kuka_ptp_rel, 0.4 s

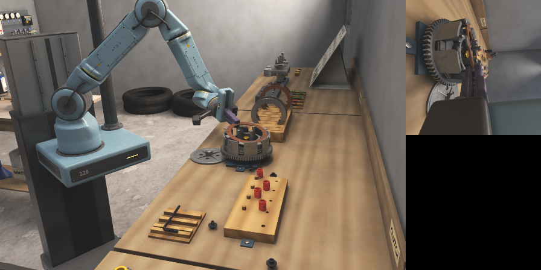R joints -52 42 -2 116 -132 80 45, 538 306 95, 95 -24 -22, 21 -4 98, 2. Torso joints 482. Base. Camera 1305 -438 460, -73 59 -35, 64 77 -5

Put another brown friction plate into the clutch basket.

PTP_REL {A1 -0.04, A2 0.68, A3 -0.03, A4 -0.01, A5 -0.30, A6 0.24, A7 0.59}
GRIP(0.0)
